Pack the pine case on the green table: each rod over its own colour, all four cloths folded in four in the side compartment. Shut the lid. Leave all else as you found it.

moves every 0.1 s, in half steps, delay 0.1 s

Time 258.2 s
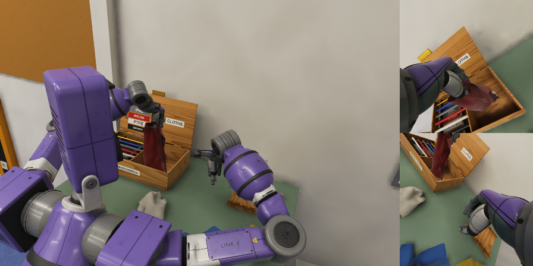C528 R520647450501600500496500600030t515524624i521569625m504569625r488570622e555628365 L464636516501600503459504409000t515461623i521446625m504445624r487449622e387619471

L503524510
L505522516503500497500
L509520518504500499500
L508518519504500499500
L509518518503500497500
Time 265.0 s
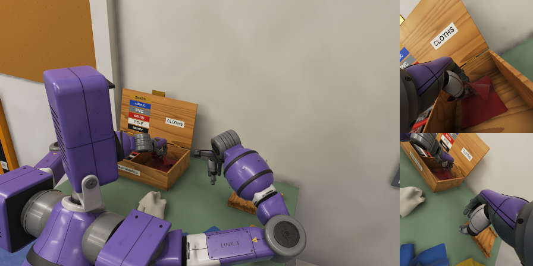C528 R520647450500600500496500600030t515524624i521569625m504569625r488570622e555628365 L467679531510595531470533410000t515461623i521446625m504445624r487449622e382646472

L497508493
L497508493e492498499
L497508493e492498499
L497508493502500499500e492502499
L498510491
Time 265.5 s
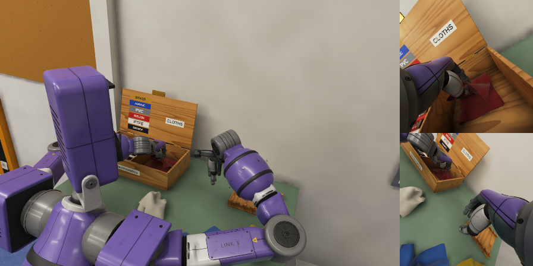C528 R520647450500600500496500600030t515524624i521569625m504569625r488570622e555628365 L466681529510594531470533410000t515461623i521446625m504445624r487449622e380646472

L497508493
L497508493
L497508493
L497508493
L497508493
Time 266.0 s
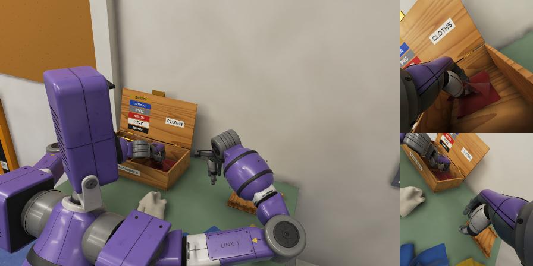C528 R520647450501600500496500600030t515524624i521569625m504569625r488570622e555628365 L465684527511594532470533411000t515461623i521446625m504445624r487449622e379648472

L497508493
L497508493
L497508493
L498506494
hold
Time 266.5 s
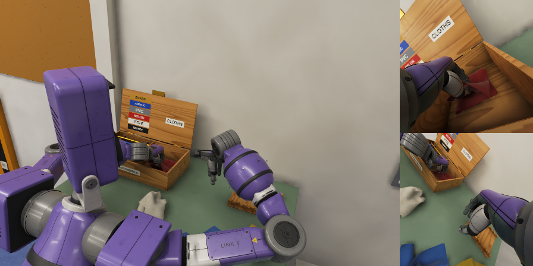C528 R520647450500600500496500600030t515524624i521569625m504569625r488570622e555628365 L464686525511594532470533411000t515461623i521446625m504445624r487449622e377649471

hold
L500500500502500499500
L499504498
L497506497500500500500
L499506496
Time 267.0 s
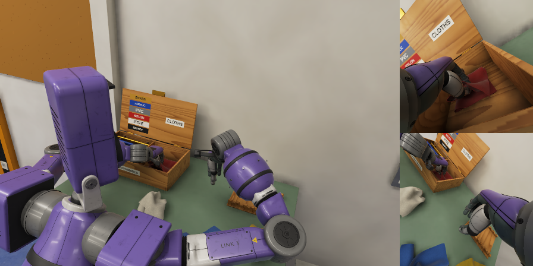C528 R520647450501600500496500600030t515524624i521569625m504569625r488570622e555628365 L464687525511594532470534411000t515461623i521446625m504445624r487449622e377649471

L499506496
hold
L499502498
hold
hold
Lt501493498
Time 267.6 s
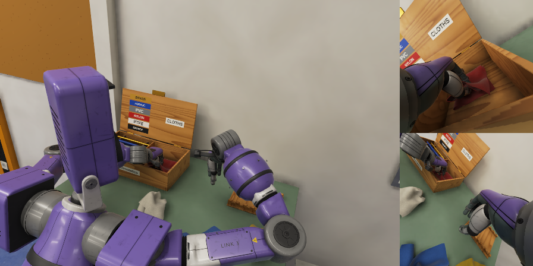C528 R520647450501600500496500600030t515524624i521569625m504569625r488570622e555628365 L464688524511594532470534411000t515461623i521446625m504445624r487449622e376650471

Lt501499499i499499499m500497500r500495500
Lt500511501i500488501m500487501r499483501
Lt500521502i500484501m500481501r500479500
Lt500521502i500482501m500486501r501484500
Li500487500m500490500r501491499
Lr500493499
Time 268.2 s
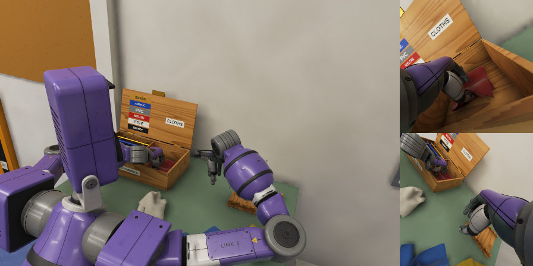C528 R520647450501600500496500600030t515524624i521569625m504569625r488570622e555628365 L464688524511594532470534411036t515480625i521429626m504428626r488429622e376650471

hold
hold
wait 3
L499498498
L497494497498500501500
L496488495496500501500
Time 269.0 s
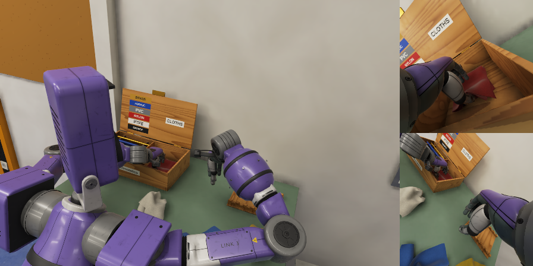C528 R520647450501600500496500600030t515524624i521569625m504569625r488570622e555628365 L464688524511594532470534411044t515483625i521424625m504424625r487423621e376650471

L497486493496502501500
L497486493496502501500
L497484493495500504500
L495476491494500502500
L497468490493502503500
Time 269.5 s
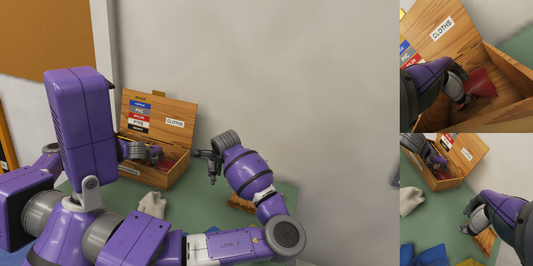C528 R520647450501600500496500600030t515524624i521569625m504569625r488570622e555628365 L463684522509595529469530410044t515483625i521424625m504424625r487423621e376648471

L494462489493502503500e497470503
L496460488491502502500
L494458489491502502500
L494458489491504505500
L494458487491504505500
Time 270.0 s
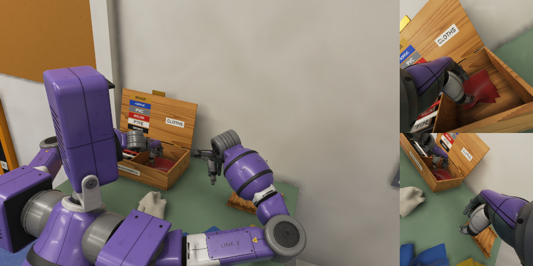C528 R520647450501600500496500600030t515524624i521569625m504569625r488570622e555628365 L461674518508597521467523408044t515483625i521424625m504424625r487423621e375641472

L492458483490502503500
L486456476487504506500
L481454467485504507500
L480456462484504505500
L480458462484506505500e489466496
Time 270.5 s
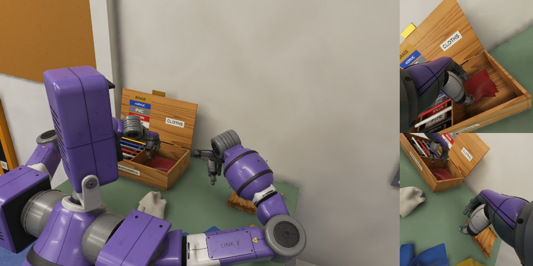C528 R520647450500600500496500600030t515524624i521569625m504569625r488570622e555628365 L458663512504599511463511408044t515483625i521424625m504424625r487423621e374635472

L483466470487506506500e489472496
L487474477491504505500
L493488488494500502500
L497496497
L500500500498500501500
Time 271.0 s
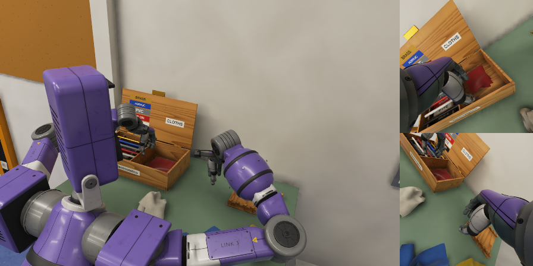C528 R520647450500600500496500600030t515524624i521569625m504569625r488570622e555628365 L454655505500600501460501409044t515483625i521424625m504424625r487423621e372629471

hold
hold
R483510501500504500500t500497500i500503500m500503500r500503500 L493498498498498494500t500501500i500499500m500499500r500499500
R464520503500508500500 L485494494494498487500t500503500i500497500m500497500r500497500
R444530507500512500500 L477490490494498479500
